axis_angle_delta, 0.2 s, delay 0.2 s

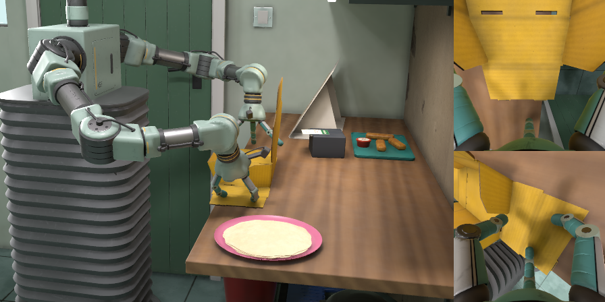R 565 -205 32, 12 60 -79, -14 -78 -61, 80, tips 0 -48 147, 42 25 147, -41 24 147. L 524 222 27, 1 -18 -98, -84 -54 9, 142, tips 0 109 127, 104 -60 119, -92 -54 133. Base. Camera 808 -1656 558, -18 94 -28, 98 20 2

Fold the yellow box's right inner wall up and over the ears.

right position: 0.0 0.1 -1.2; rotation: 0.50 -0.38 -0.78 0.4; gripper: 9.8; thumb: 0.0 0.0 0.0; index: 0.7 0.8 0.1; middle: -1.1 1.3 0.0
left position: 1.5 -3.0 0.0; rotation: -0.98 0.17 -0.11 0.9; thumb: 0.0 0.0 0.0; index: 0.1 -0.1 -0.6; middle: -0.4 -0.2 -0.5
